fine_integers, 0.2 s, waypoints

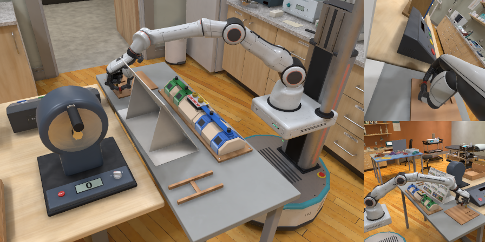R 823 -352 25, -1 1 -100, 94 -34 -1, 0, tips 25 51 154, 26 80 156, 9 62 101, -14 57 90, -30 56 81. Base. Camera 1107 1013 825, -34 -73 -59, -91 41 2
82267,-35171,2507,-25638,-18006,13,0,2467,5147,15364,2611,7995,15576,923,6164,10089,-1405,5696,9046,-2968,5572,8123,0,0,0

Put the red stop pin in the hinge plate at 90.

82239,-35148,2978,-25615,-18009,37,0,2567,5847,15164,2711,7395,15376,923,6164,9689,-1405,5696,8646,-2868,5672,7723,6,-1,0
